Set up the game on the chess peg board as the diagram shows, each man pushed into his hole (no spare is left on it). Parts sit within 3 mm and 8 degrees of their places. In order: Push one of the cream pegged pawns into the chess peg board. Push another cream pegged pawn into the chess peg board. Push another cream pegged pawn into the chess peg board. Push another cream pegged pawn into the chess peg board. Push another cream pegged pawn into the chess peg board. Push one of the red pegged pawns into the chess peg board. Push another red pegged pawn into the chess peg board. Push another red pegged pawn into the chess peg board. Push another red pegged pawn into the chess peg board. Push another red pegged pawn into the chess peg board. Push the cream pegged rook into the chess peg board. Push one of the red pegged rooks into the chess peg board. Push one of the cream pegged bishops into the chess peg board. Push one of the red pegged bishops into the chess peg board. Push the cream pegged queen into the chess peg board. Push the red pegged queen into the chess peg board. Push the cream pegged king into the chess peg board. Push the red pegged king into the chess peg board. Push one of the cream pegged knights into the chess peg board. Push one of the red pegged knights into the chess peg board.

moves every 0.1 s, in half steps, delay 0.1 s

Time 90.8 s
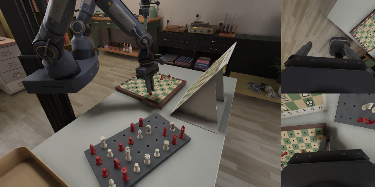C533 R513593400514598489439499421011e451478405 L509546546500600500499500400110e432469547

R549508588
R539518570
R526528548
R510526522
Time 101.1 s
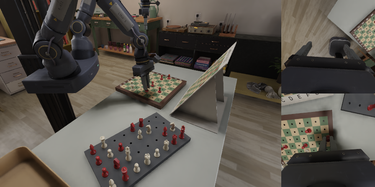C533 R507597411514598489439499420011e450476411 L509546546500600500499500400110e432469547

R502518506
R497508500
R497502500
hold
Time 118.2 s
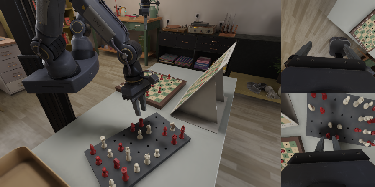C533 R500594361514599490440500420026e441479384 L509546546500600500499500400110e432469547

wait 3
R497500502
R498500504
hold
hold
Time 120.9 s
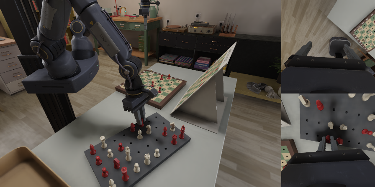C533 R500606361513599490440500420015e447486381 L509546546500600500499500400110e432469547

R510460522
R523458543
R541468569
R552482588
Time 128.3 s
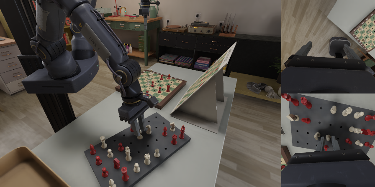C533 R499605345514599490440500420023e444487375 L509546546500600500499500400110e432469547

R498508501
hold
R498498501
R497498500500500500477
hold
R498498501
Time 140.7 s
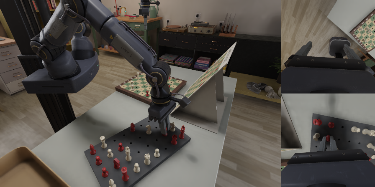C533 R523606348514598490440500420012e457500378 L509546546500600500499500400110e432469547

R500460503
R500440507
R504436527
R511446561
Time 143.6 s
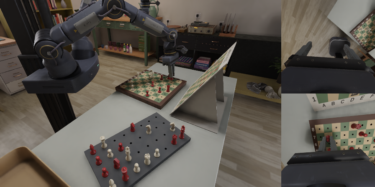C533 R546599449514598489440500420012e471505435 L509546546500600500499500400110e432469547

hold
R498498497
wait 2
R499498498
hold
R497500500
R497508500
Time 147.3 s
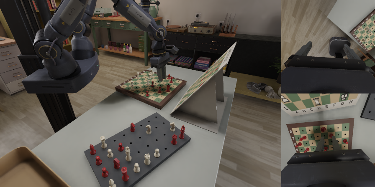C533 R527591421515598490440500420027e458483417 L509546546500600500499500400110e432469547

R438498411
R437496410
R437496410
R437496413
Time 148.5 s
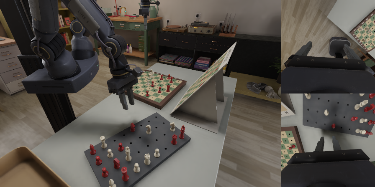C533 R486590363514598490440500420027e430472385 L509546546500600500499500400110e432469547

R438498414
R440498415
R445502421
R455508439
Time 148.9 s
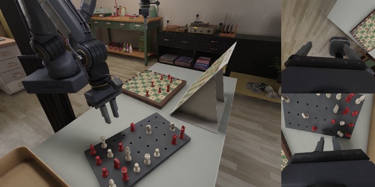C533 R473589344514598490440500420027e422472378 L509546546500600500499500400110e432469547

R472516463
R489520484
R495514496
R497504500
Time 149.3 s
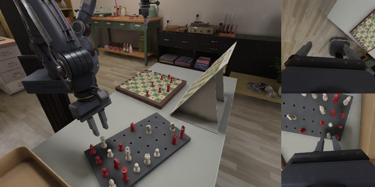C533 R467593335514598490440500420027e421474374 L509546545500600500499500400110e432469547

R498500501
hold
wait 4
R498500504
hold
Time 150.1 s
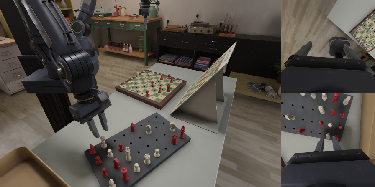C533 R467593335514598489440500420027e421475374 L509546545500600500499500400110e432469547

hold
R498498501
hold
R498506501
R498520501
R497536500
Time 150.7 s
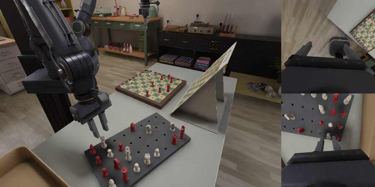C533 R467595336514598490440500420027e422475374 L509546546500600500499500400110e432469547

R499546498
R498542501
R498530501
R498516501
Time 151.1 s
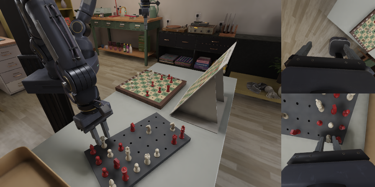C533 R467604336514598490440500420027e426479370 L509546545500600500499500400110e432469547

hold
hold
R498498501500500500473
hold
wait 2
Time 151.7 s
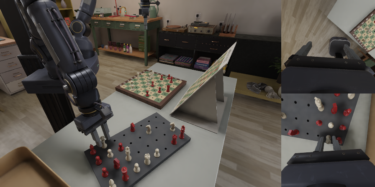C533 R467605335514598490440500420027e427481369 L509546545500600500499500400110e432469547

hold
hold
R497496500
R497484500
R500472503
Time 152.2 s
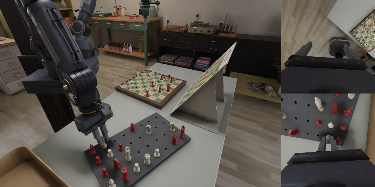C533 R467605335514598490440500420015e427481369 L509546545500600500499500400110e432469547

R503462522
R508458543
R516466569
R522480594
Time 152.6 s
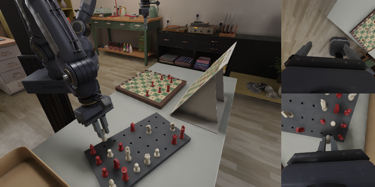C533 R468598340514598489440500420015e424476374 L509546545500600500499500400110e432469547

R523488603
R523488603
R523490603
R523490603
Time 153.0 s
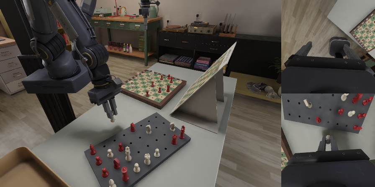C533 R473595361514598489440500420015e427470385 L509546546500600500499500400110e432469547

R523490603
R524488605e517490552
R525488602e517492552
R523490603e519494555
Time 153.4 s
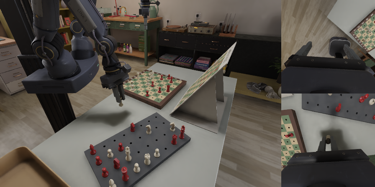C533 R479592383514598489440500420015e431467396 L509546546500600500499500400110e432469547

R523490603e518496558
R524490600e516498557
R525490602e514502559
R523490603e514502559
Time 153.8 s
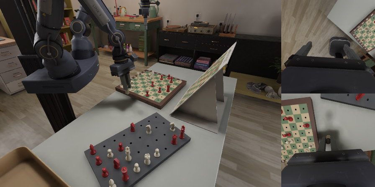C533 R485590408514598489440500420015e435466412 L509546546500600500499500400110e432469547

R524488605e514504559
R523488603e514506559
R523490603e513510557
R524492600e515514556
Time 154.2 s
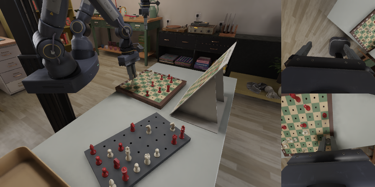C533 R490588427514598489439500420015e437467422 L509546546500600500499500400110e432469547

R525502602500500500500e521520561
R522516594
R515534567
R507546539
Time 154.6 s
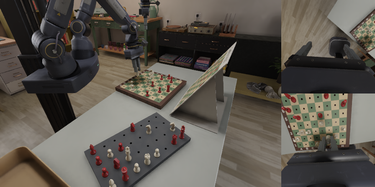C533 R495589449514598489439499421015e441471435 L509546546500600500499500400110e432469547

R502538513
R500522500
R498508497
hold
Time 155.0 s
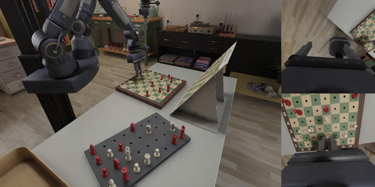C533 R497597454514598489439500420015e446476441 L509546546500600500499500400110e432469547

R499500498
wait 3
R498498497
hold
R498498497
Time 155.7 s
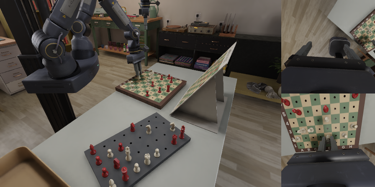C533 R497597454514598489439500420015e446476441 L509546546500600500499500400110e432469547

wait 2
R499508498
R498516501
R498520501
R498518501
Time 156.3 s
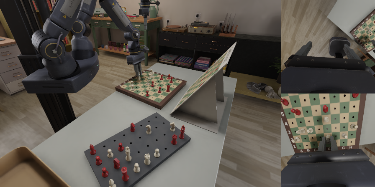C533 R497599454514598489439499420015e447477442 L509546546500600500499500400110e432469547

R499516498
R499516498
R499520496
R499522496
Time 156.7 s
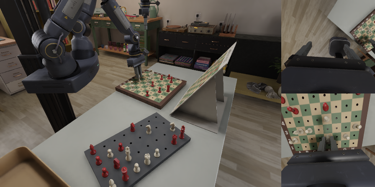C533 R497603454514598489439500420015e449479444 L509546546500600500499500400110e432469547

R499524496
hold
hold
hold
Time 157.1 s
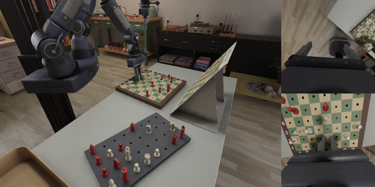C533 R497603454514598490439500420015e449480444 L508546546500600500499500400110e433469547

R498514497
R498506497498500501512
R498504497
R498502497500500500500
hold
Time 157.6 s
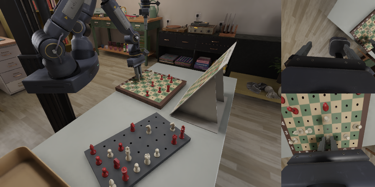C533 R497603454514598489440500420015e449479444 L509547546500600500499500400110e433469547

R499498498
R497486500
R497470500
R499448496
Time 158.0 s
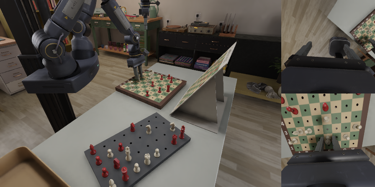C533 R497601454514598489440500420027e447478443 L509546546500600500499500400110e432469547

R497436485
R496450452
R494472414
R494490394
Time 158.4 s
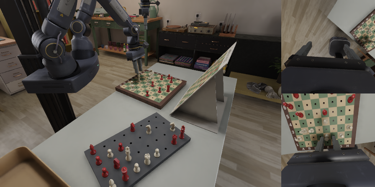C533 R496591450514598489440500420027e442472437 L509546546500600500499500400110e432469547

R492496391
R492498394
R493498395
R494498390
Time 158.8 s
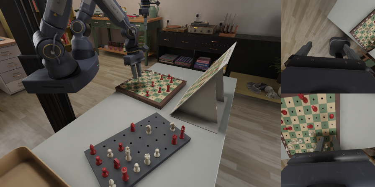C533 R495590427514598490440500420027e441469422 L509546546500600500499500400110e432469547

R492498391
R493498393
R493498393
R493498393
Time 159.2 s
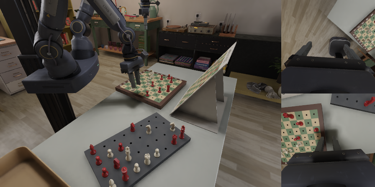C533 R494590404514598490440500420027e439469408 L509546546500600500499500400110e432469547

R493498393
R493498393
R493498393
R493498395
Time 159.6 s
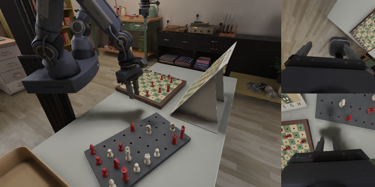C533 R493590380514598490440500420027e436470396 L509546546500600500499500400110e432469547

R492498394
R493498395
R492498394
R493498395
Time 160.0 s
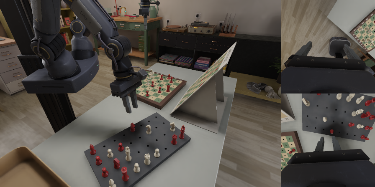C533 R491589357514598489440500420027e434474385 L509546546500600500499500400110e432469547

R493496393
R494496394
R494498397
R493498393
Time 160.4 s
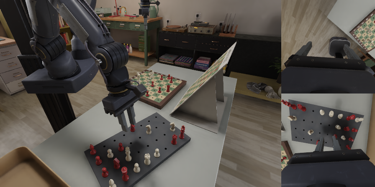C533 R490589335514598490440500420027e434480375 L509546545500600500499500400110e432469547

R494498397
R493504410
R494510429
R496516456
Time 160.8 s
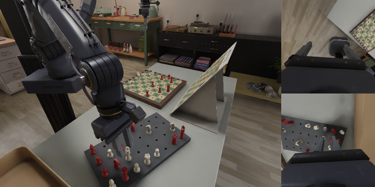C533 R489590311514599490440500420027e435491364 L509546545500600500499500400110e432469547

R497518482
R498512497
R497504500
R498500501
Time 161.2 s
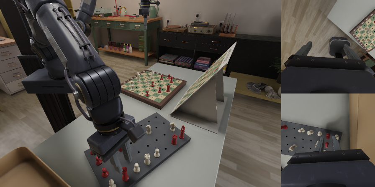C533 R489593306514598489440500420027e436493362 L509546545500600500499500400110e432469547

hold
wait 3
R498496504
hold
R500498503
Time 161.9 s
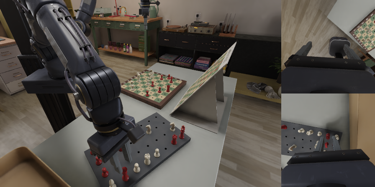C533 R489593306514598489439500420027e436493362 L509546545500600500499500400110e432469547

hold
hold
R498514501
R497530502
R497544502
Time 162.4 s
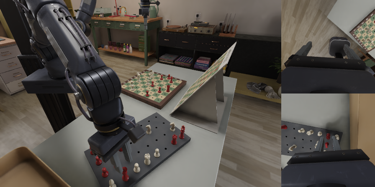C533 R489594307514598489439500420027e436494362 L509546545500600500499500400110e432469547

R498546501
R498538501
R498522501
R498508501
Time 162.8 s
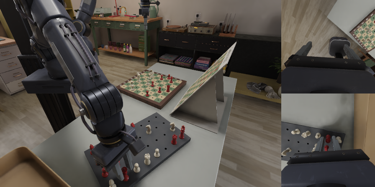C533 R489604307514598489439500420027e439499360 L509546545500600500499500400110e432469547

R498500501
hold
R498496501500500500473
hold
hold
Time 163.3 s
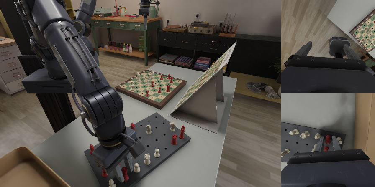C533 R489605307514598489439500420027e439499359 L509546545500600500499500400110e432469547

R498498501
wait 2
R498496501
R498484501
R498468501
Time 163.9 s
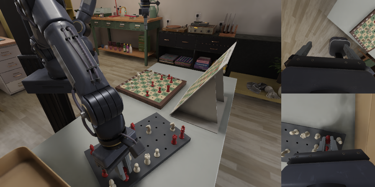C533 R489605307514598489439500420014e439499360 L509546545500600500499500400110e432469547

R499446506
R502426513
R511416534
R521418558
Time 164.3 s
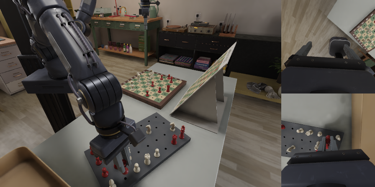C533 R489594308514598489439500420014e436493363 L509546545500600500499500400110e432469547

R528438583
R534462598
R539482605
R539494605
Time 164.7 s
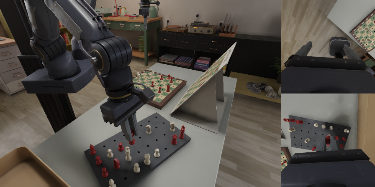C533 R495581324514598489439500420014e435482373 L509546546500600500499500400110e432469547

R537500606
R537504606
R539504605
R540504606e522496536
